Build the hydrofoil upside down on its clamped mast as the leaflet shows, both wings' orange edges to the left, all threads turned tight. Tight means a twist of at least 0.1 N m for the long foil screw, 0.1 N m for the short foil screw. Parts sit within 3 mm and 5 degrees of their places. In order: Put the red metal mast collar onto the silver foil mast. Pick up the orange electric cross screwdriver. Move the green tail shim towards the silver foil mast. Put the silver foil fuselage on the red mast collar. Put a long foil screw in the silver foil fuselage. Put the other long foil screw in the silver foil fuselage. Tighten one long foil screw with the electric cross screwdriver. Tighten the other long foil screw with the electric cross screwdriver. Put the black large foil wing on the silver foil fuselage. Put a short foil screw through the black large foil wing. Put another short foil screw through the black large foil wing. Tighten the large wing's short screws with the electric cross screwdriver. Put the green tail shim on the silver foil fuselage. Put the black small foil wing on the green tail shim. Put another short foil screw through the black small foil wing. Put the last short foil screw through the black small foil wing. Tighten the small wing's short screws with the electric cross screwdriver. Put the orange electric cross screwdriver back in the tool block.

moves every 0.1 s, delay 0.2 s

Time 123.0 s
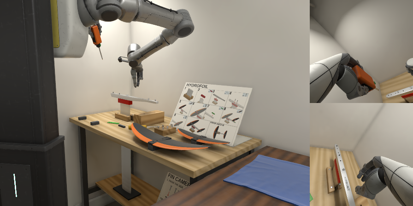C510 R473539623501600506511494599021t516532634i526570635m507569635r489544571e533457541 L407462633515592536446539425036t514477634i525426635m508425635r489431631e302397580

R545500452 Lt501462487
R545500452e521481448 Lt501462487
R545501452e516478449 Lt501462487
R544506453 Lt501462487
R542513454 Lt501462487
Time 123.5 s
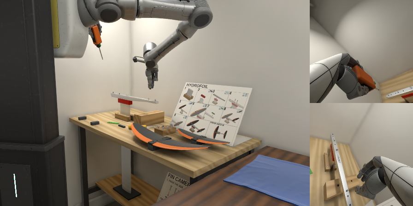C510 R497539600501600506511494599021t516532634i526570635m507569635r489544571e546449513 L407462633515592537446539425036t514477634i525426635m508425635r489431631e302397580

R538525459 Lt501462487
R534537464 Lt501462487
R530546468 Lt501462487
R527549471 Lt501462487
R524548473 Lt501462487
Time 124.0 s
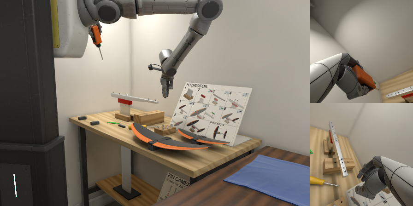C510 R516554580501600505511494599021t516532634i526570635m507569635r489544571e549449494 L407462633515592537446539425036t514477634i525426635m508425635r489431631e302397580

R522543475e499528491 Lt501462487
R516533480e499522491 Lt501462487
R511522486e499516493 Lt501462487
R505511493e499510498 Lt501462487
Lt502462487
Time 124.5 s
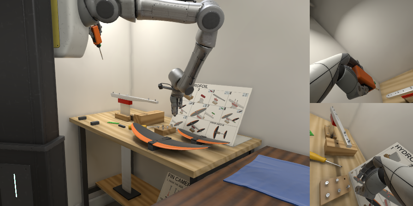C510 R527574570501600505511495599021t516532634i526570635m507569635r489544571e549461488 L407462633515592537446539425036t514477634i525426635m508425635r489431631e302397580

Lt502462487
Lt502462487
Lt502462487m498515494
Lt502462487
Lt502462487
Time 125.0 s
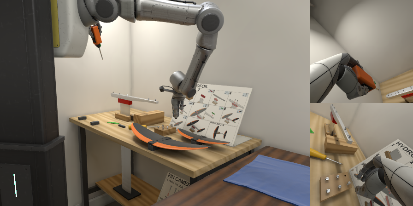C510 R527575569501600505511495599021t516532634i526570635m507569635r489544571e549462488 L407462633515592536446538425036t514477634i525426635m507425635r489431631e302397580

Lt502462487
Lt502462487
R498498500 Lt502462487
Lt502462487
Lt502462487
R499499499 Lt502462487
Lt502462487
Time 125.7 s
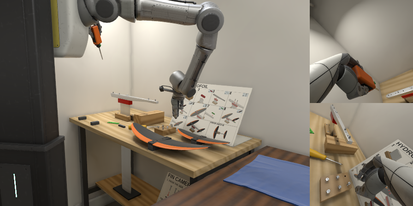C510 R527575570501600505511495599021t516532634i526570635m507569635r489544571e549462488 L407462633515592537446538425036t514477634i525426635m506425635r489431631e302397580

R496503500 Lt502462487
R492509502 Lt502462487
R488516503 Lt502462487
R488521503 Lt502462487
R490522502 Lt502462487
R495519501 Lt501462487
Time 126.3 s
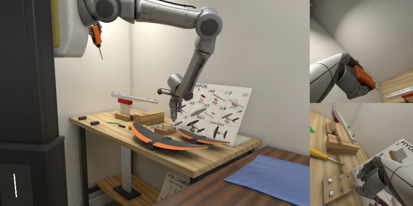C510 R523581571501600505511495599021t516532634i526570635m507569635r489544571e548468491 L407462633515592537446538425036t514477634i525426635m506425635r489431631e302397580

R497512500 Lt501462487
R498505499 Lt501462487
R499500499 Lt501462487
Lt501462487
Lt501462487
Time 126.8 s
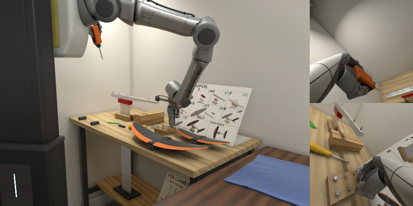C510 R522587571501600505511495599021t516532634i526570635m507569635r489544571e547474491 L407462633515592537446539425036t514477634i525426635m506425635r489431631e302397580

Rt500502501i500496500m500496500 Lt501462487
Rt501503501i500495500m500495500 Lt501462487
Rt501504500i500495500m500494500 Lt501462487
Rt501506500i500495500m500494500 Lt501462487
Rt501505500i500495500m500494500 Lt501462487
Rt501505500i500494500m500494500 Lt501462487
Rt501505500i500494500m500494500 Lt501462487
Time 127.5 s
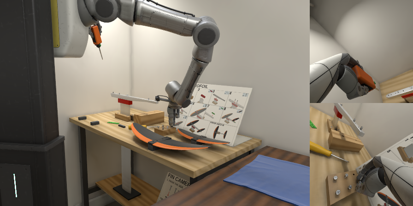C510 R522587571501600505511495599010t516536634i526564636m507562636r489544571e547474491 L407462633515592537446538425036t514477634i525426635m506425635r489431631e302397580

Rt500502499i499497499m500499499 Lt501462487
Rt500503499i499499499m500499499r500500499 Lt501462487
Rm500500499r500500498 Lt501462487
Lt501462487
Lt501462487
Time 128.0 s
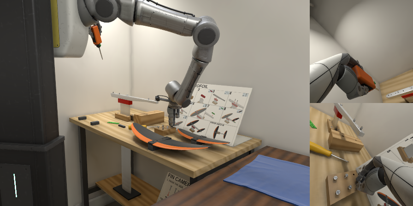C510 R522587571501600505511495599003t517539635i526559636m507558636r489544571e547474491 L407462633515592537446539425036t514477634i525426635m506425635r489431631e302397580

Lt501462487
Lt501462487
Lt501462487
R499495499 Lt501462487
R499488499 Lt501462487
R499482499 Lt501462487
R499480499e503484504 Lt501462487
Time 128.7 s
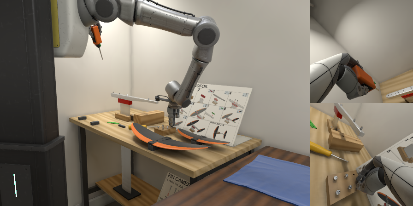C510 R522586571501600505511495599003t517540635i526560636m507558635r489544569e547472491 L407462633515592537446538425036t514477634i525426635m506425635r489431631e302397580

R498478499e503482504 Lt501462487
R497474501e503480502 Lt501462487
R495466504e503474503 Lt501462487
R492455507 Lt501462487r500501499
R489445511 Lt501462487
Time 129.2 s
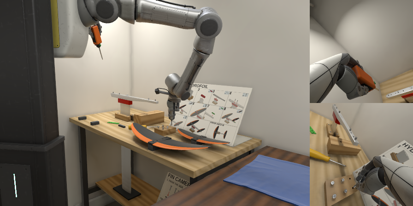C510 R522575572501600505511495599003t517540635i526560636m507558635r489544569e549462492 L407462633515592537446539425036t514477634i525426635m506425635r489431631e302397580

R486440513 Lt501462487r500502499
R481442518 Lt501462487r501503499
R475447525 Lt501462487
R468458533 Lt501462487m500514495
R462471540e496501540 Lt501462487
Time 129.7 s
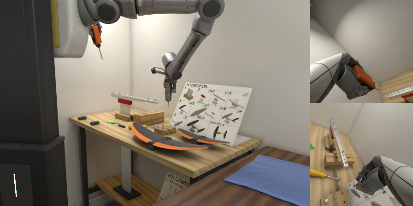C510 R516550578501600505511494599003t517540635i526560636m507558635r489544569e549446492 L407462633515592537446539425036t514477634i525426635m506425635r489432631e302397580

R457484545 Lt501462487
R455492548 Lt501462487
R455496548 Lt501462487
R455497548 Lt501462487
R455498547e476517559 Lt501462487
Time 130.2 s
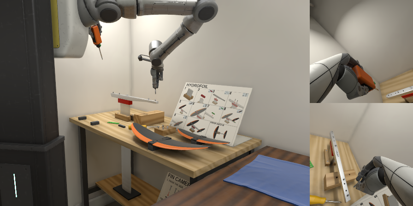C510 R495538601501600505511495599003t517540635i526560636m507558635r489544569e545450517 L407462634515592537446538425036t514477634i525426635m507425635r489432631e302397580

R455498548e471515559 Lt501462487
R455498548e467514557 Lt501462487
R455499548e464514553 Lt501462487
R455499548e461512550 Lt501462487
R455498548e458511547 Lt501462487
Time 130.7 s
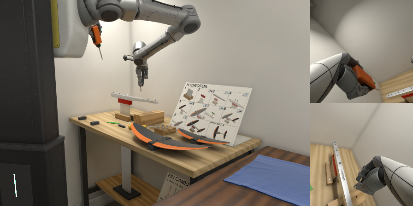C510 R472537626501600504511496599003t517540635i526560636m507558635r489544569e530457545 L407462633515592537446539425036t514477634i525426635m507425635r489432631e302397580

R458498544e458509542 Lt501462487
R462498540 Lt501462487
R471502531 Lt501462487
R482508519 Lt501462487
R493511508 Lt501462487
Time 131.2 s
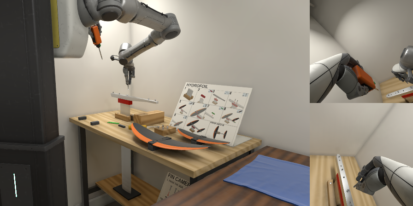C510 R451537649501600504511496599003t517540635i526560636m507558635r489544569e510461565 L407462633515592537446539425036t514477634i525426635m507425635r489432631e302397580

Lt501462487
Lt501462487
Lt501462487
R500499499501500500500 Lt501462487
Lt501462487
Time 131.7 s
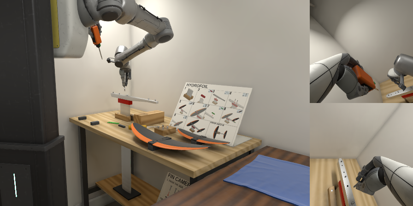C510 R448541653501600505511495599003t517540635i526560636m507558635r489544569e507464566 L407462633515592537446539425036t514477634i525426635m507425635r489432631e302397580

Lt501462487
Lt501462487
Lt501462487
R500499498 Lt501462487
Lt501462487
R501499497 Lt501462487
Lt501462487
